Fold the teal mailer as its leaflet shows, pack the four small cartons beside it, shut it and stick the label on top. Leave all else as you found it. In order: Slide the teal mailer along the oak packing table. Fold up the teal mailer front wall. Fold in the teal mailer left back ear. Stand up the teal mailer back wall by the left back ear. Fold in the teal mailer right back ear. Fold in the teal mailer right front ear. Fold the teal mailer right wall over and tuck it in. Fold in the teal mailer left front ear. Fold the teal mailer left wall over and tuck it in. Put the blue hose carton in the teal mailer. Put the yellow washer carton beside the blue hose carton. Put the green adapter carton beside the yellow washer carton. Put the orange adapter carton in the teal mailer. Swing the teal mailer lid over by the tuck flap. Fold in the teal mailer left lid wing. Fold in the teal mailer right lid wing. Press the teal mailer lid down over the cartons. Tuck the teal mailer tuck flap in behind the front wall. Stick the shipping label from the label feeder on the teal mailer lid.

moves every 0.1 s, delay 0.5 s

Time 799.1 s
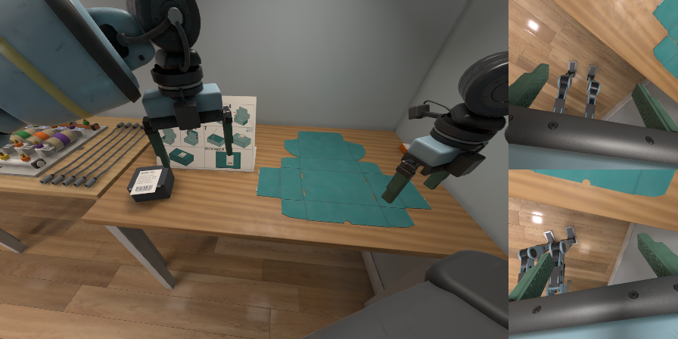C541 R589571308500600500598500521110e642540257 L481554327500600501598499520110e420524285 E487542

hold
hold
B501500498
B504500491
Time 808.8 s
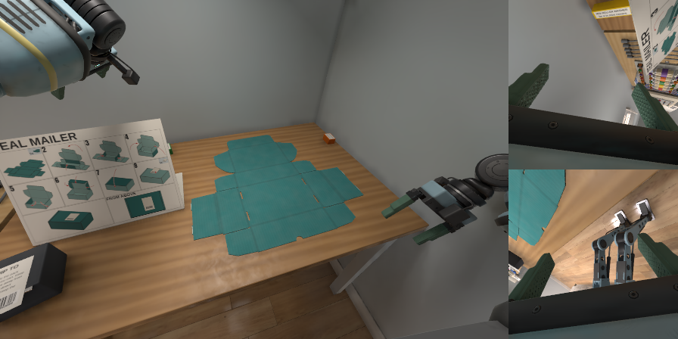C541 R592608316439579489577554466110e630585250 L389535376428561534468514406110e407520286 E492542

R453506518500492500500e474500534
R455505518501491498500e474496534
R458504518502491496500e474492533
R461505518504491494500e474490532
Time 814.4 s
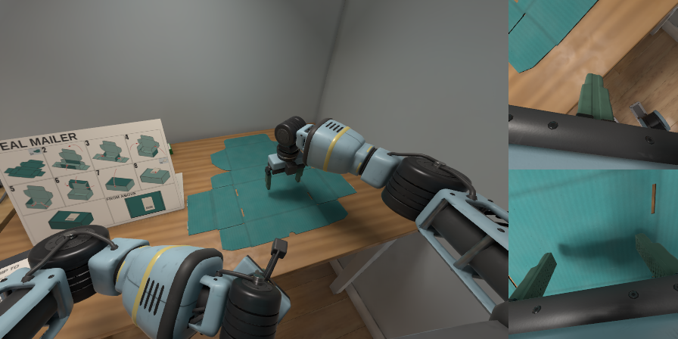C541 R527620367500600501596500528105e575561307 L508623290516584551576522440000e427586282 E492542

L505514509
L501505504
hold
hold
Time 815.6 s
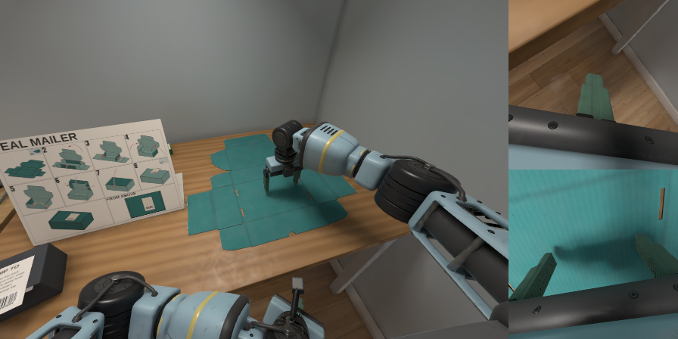C541 R525625369500600500596500528105e570563308 L527641284532579553586500448000e434600272 E492542

R500507496
R501509490
R503509482
R505510476
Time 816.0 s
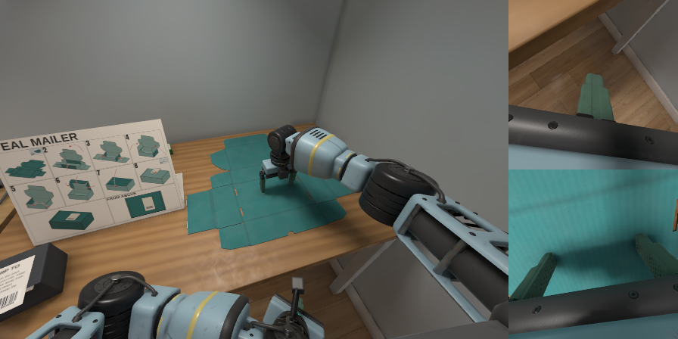C541 R522628372499600500596500527105e564564308 L527641284532579553586500448000e434600273 E492542

R506510475499499499500e525505496
R506510474
R506510473
R506510472
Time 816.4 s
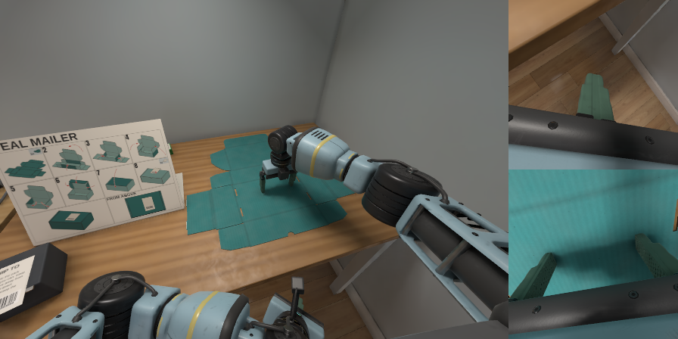C541 R522628370499600501596501526105e567565308 L527641284532579553586500448000e434600273 E492542

R507511472
R507510473
R507511474
R506511474
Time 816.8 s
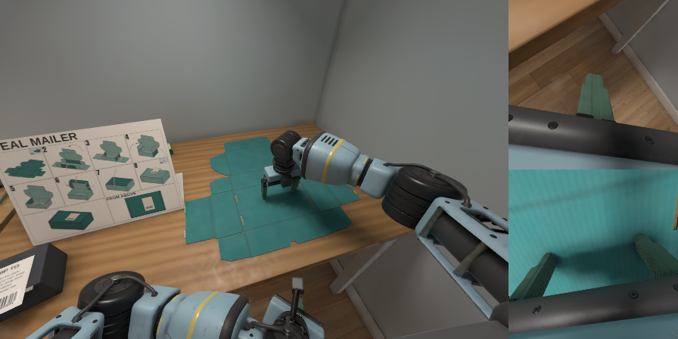C541 R524628360499600502596501527105e579566305 L527641284532579553586500448000e434600273 E492542

R506511473
R506511473
R506513477e511503494
R505515482
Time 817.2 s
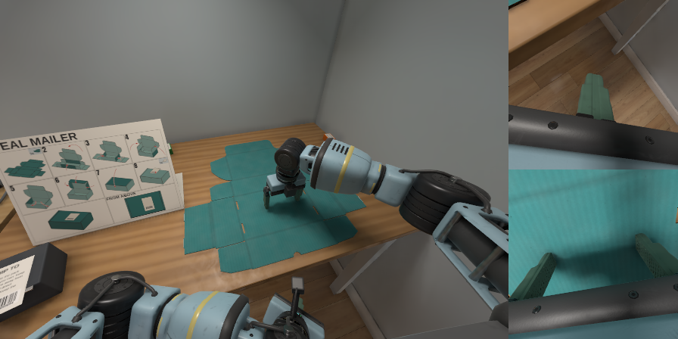C541 R525628351499600502596500527105e587568303 L527641284532579553585500448000e434600273 E492542

R504515488
hold
hold
R503507493 L492500498
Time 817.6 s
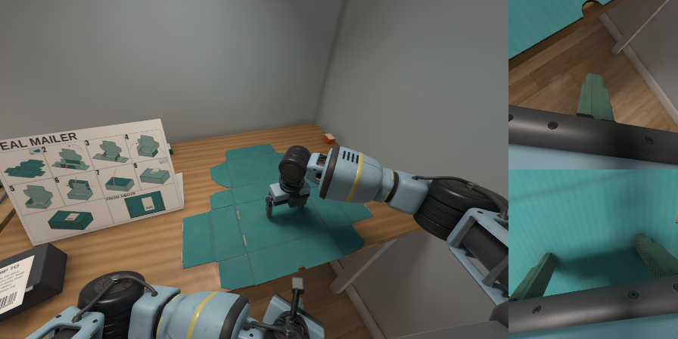C541 R527628342499600502596500527105e592568301 L527641284532579553586500448000e434600273 E492542

R503499495 L485500496
R498497506499500499500 L481500495500501499500
R493498516500501499500 L481500494
R494503513 L481501494500501500500
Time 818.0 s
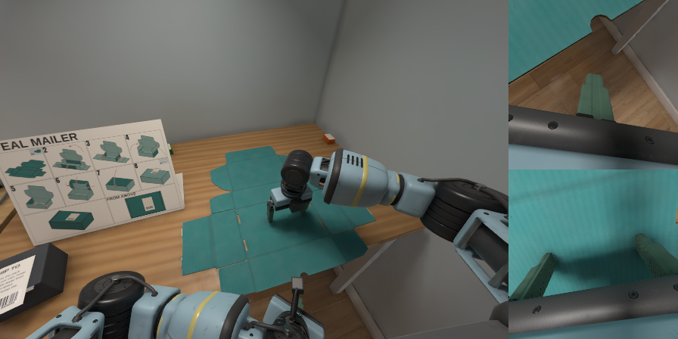C541 R527628340499600502596500527105e593568300 L527641284532579553586500448000e434600273 E492542

R499509505500501500500 L483502495e484497500
R501510500 L490501497
R501512500
R499513497
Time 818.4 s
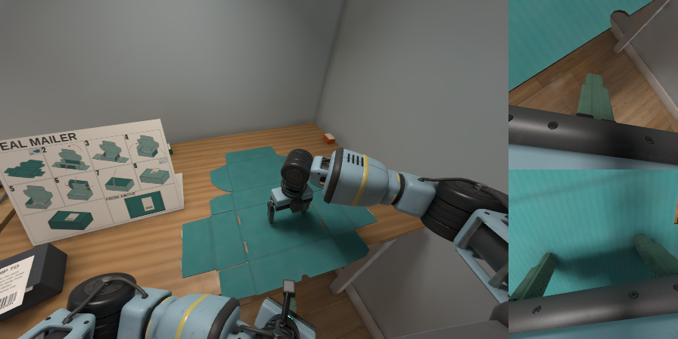C541 R527628340500600501596500527105e592568301 L521641283532579552585500448000e428600272 E492542

R495513493
R490513488
R486513484
R484513483
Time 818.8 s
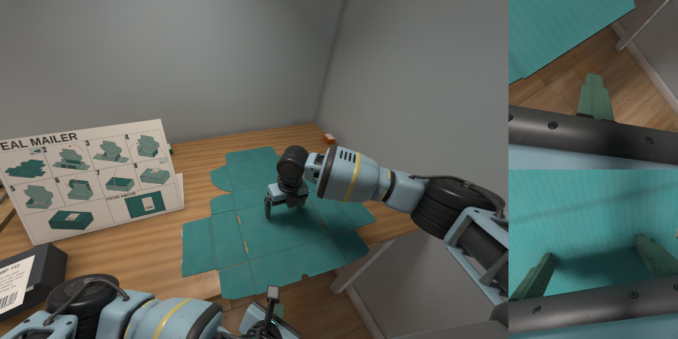C541 R525628344500600501597500526105e589568302 L515641281533579552585500447000e422599272 E492542

R485513483
R488514486e493504501
R491514488
R494514491
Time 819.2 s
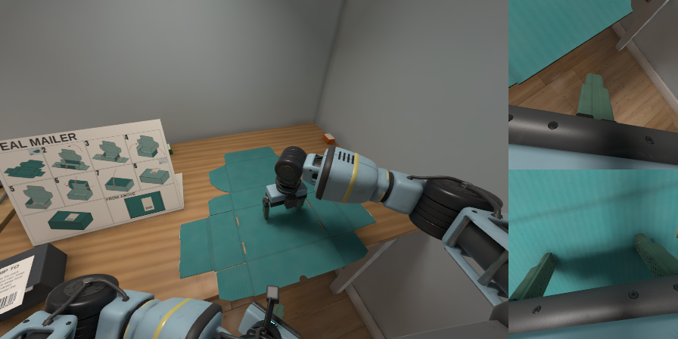C541 R522628341500600501597500525105e588569302 L515641281533579552585500447000e422599271 E492542

L499500501
hold
hold
hold
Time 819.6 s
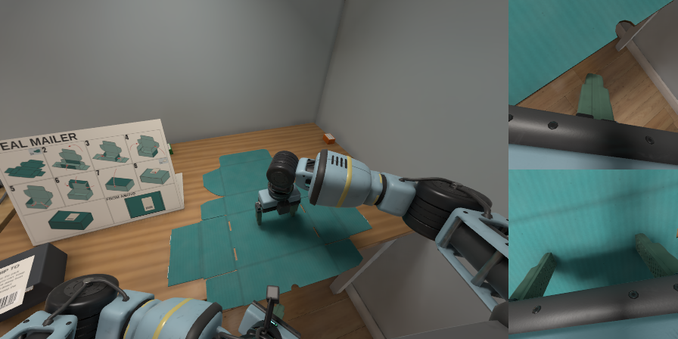C541 R517628337500600501597500525105e585569303 L515641281533579552585500447000e422599272 E492542

hold
hold
L499501502
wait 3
L499498510
L498494517500501500500
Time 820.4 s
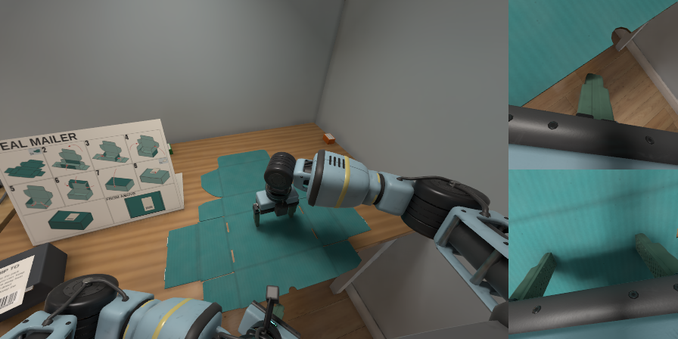C541 R516628337500600501597500525105e585569303 L514641281533579552585500447000e421599272 E492542

L498489514
L499483505
L500479503e502491508
L500477502e503490509
L500477503e503491508
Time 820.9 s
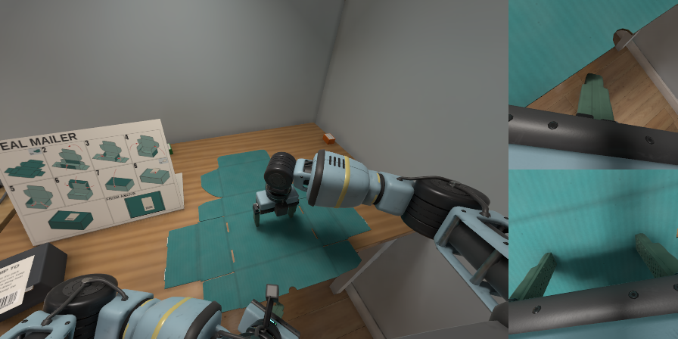C541 R516628337500600501597500525105e585569303 L514640284533579552585500447000e420598273 E492542

L499477504e502491507
L498476507e501489508
L497476510
L497478515
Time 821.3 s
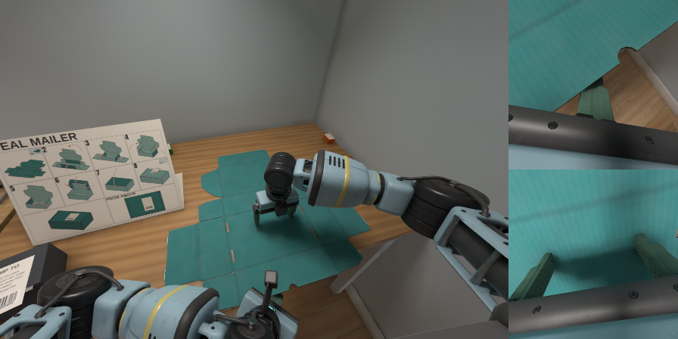C541 R516628337500600501597500525105e585569303 L514634285533579552584500446000e420596275 E492542

L495479518
L495481522
L494483524
L493486527e490484506
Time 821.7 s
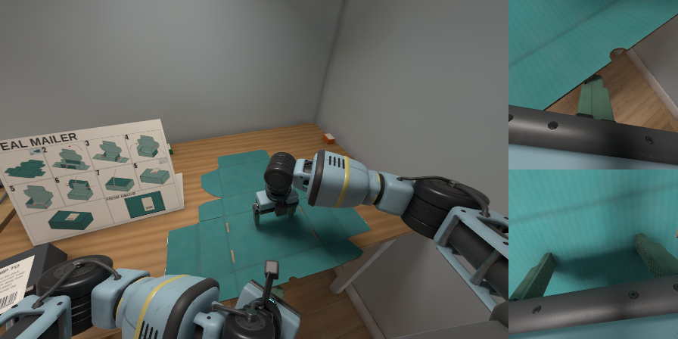C541 R516628337500600501597500525105e585569303 L513623287533579552584500446000e421590279 E492542

L492490530
L491496533
L491502533
L491508531
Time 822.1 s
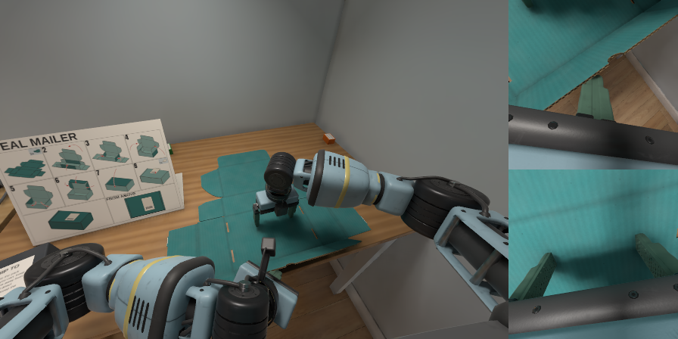C541 R516628337500600501597500525105e585569303 L511615295533579552584500446000e418585281 E492542

L492513528
L493517523e494500498
L494518518
L495519515
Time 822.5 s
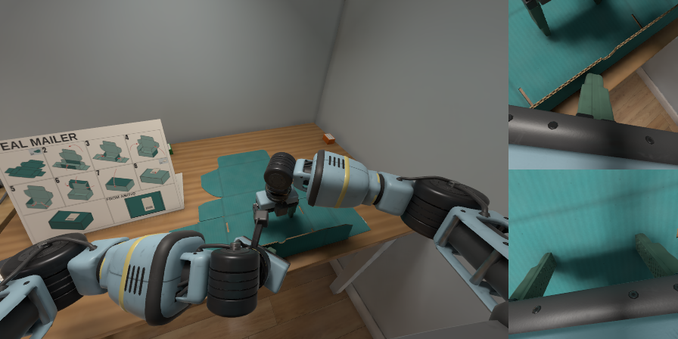C541 R516628337500600501597500525105e585569303 L508613307533579551584500446000e413581282 E492542

L494522516
L494524515
L495525514
L495524514
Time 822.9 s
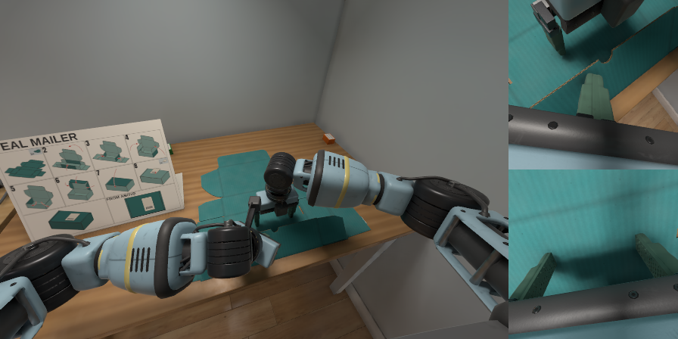C541 R516628337500600501597500525105e585569303 L506617315534579551584499446000e411581282 E492542

hold
hold
hold
hold
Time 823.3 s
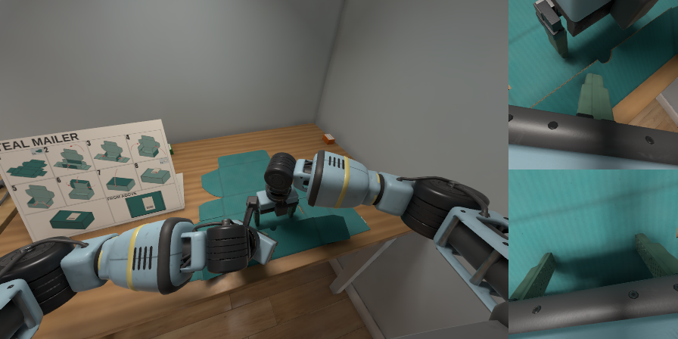C541 R516628338499600502597500525105e585569304 L506619318536578552583498445000e410582281 E492542

hold
L498501504
L499489499
L501479491
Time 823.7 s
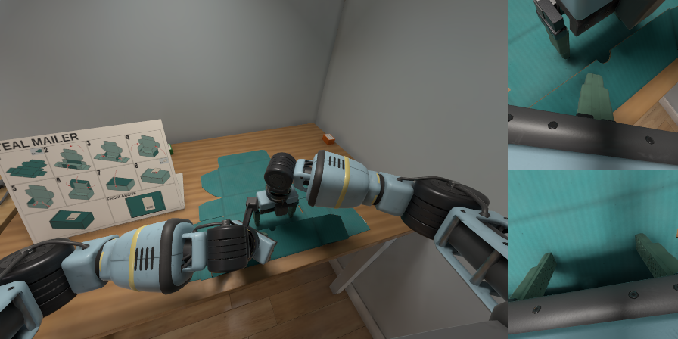C541 R516628337499600502597500525105e585569304 L506621319535578552584499445000e410583281 E492542

L504475483e505489507
L506473478
L506471479
L501469488498498500500
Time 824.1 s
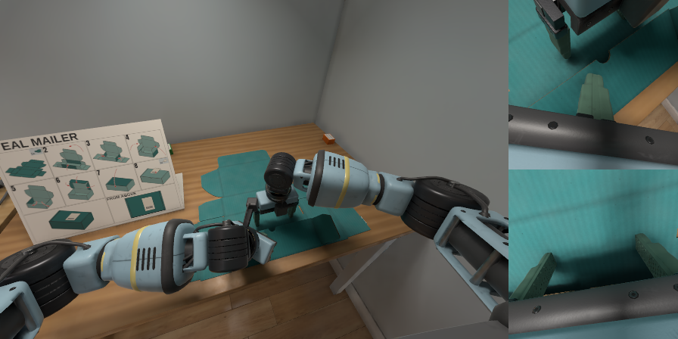C541 R516628337499600502597500525105e585569303 L506621318534579551584499446000e410582281 E492542

L492471499495496500500
L478485512491493500500
L464502520487489500500e476494494
L454514525484486500500e471498489
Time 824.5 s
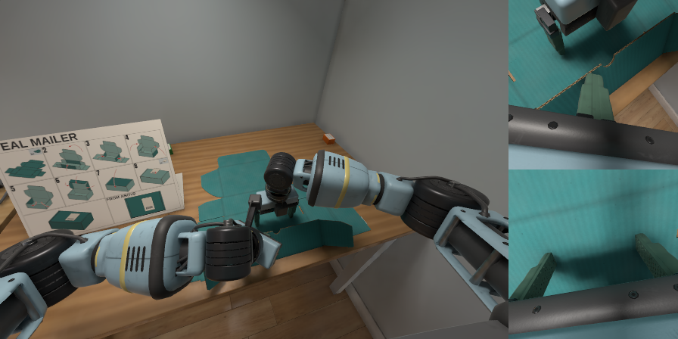C541 R516628337500600501597500525105e585569303 L507609311533579552584500446000e413578284 E492542

L450519527483484500500e472500488
L448521528483483501500
L448521528483483502500
L448520528484483503500
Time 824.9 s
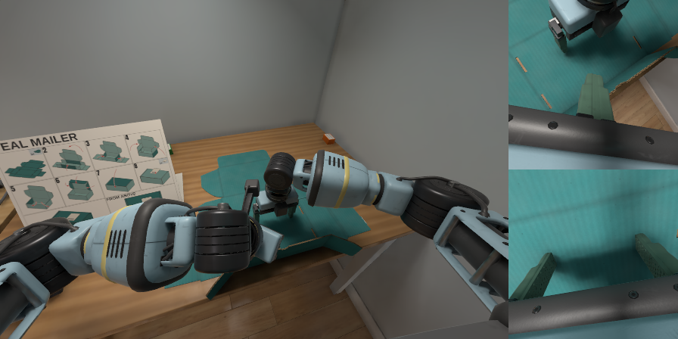C541 R516628337500600501597500525105e585569303 L501600312529583547588495454000e409574284 E492542

L448520527485482504500
L448519527486482505500
L450521527486482506500
L459526522488483506500
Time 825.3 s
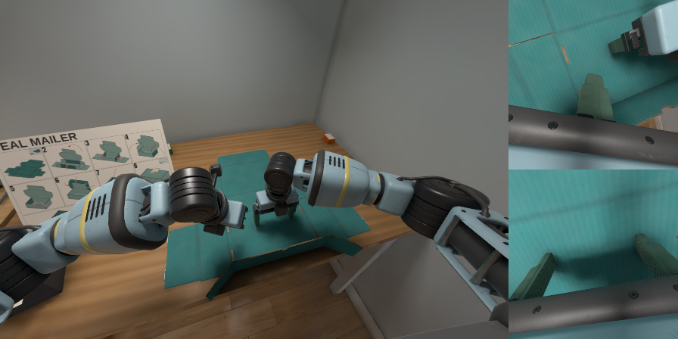C541 R516628336500600501597500525105e585569303 L483606322520592533596488475000e400573280 E492542

L470532515490486505500e509502505
L484533508494492504500e508505502
L494527504498497502500
L500516501
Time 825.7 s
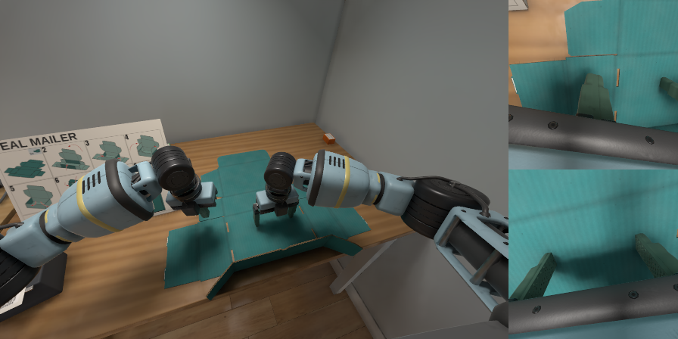C541 R516628336500600501597500525105e585569303 L458615335508599512599492507000e396572279 E492542

hold
hold
L503506501
L507505501
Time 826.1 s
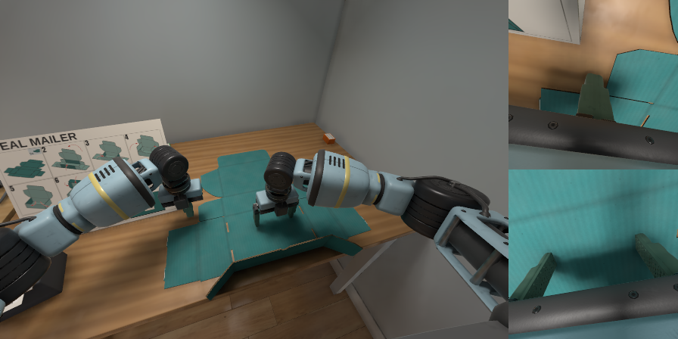C541 R516628336500600501597500525105e585569303 L447628340500600500597500525000e400574280 E492542

L511503502
L513501502
L510501502
hold
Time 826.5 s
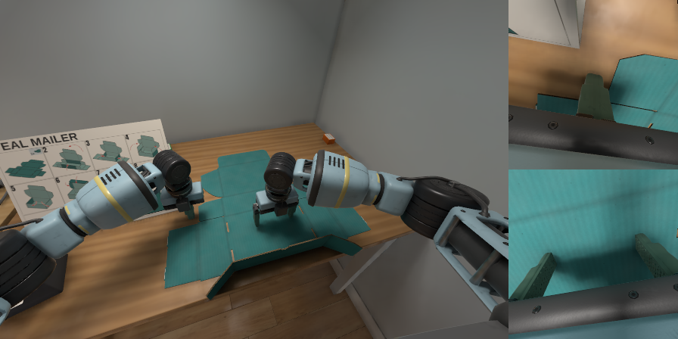C541 R516628337500600502597500525105e585569303 L447629341500600500597500525000e400574280 E492542

hold
hold
L502501501
hold
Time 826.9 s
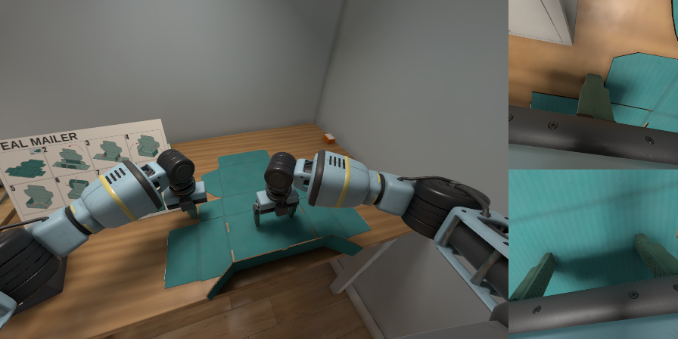C541 R516628337500600501597500525105e585569303 L450628341500600500597500525000e402574281 E492542

L503501501
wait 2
L501499500
L501497500
L501494500
L501492501
L502491501
L503490501
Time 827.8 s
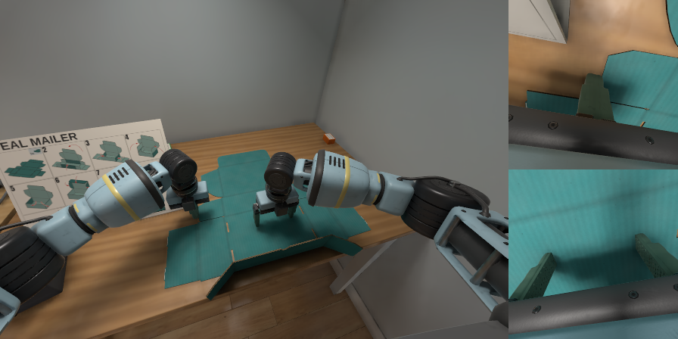C541 R516628337500600501597500525105e585569303 L451628341499600500597501525000e402574281 E492542

L504490502
L505490502
L506489502
L507489503
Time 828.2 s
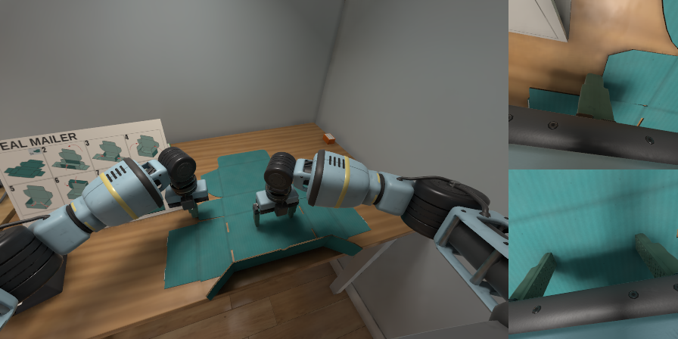C541 R516628336500600501597500525105e585569303 L451626341500600500597500525000e402573281 E492542

L508489503
L509490503
L511491504
L512492504
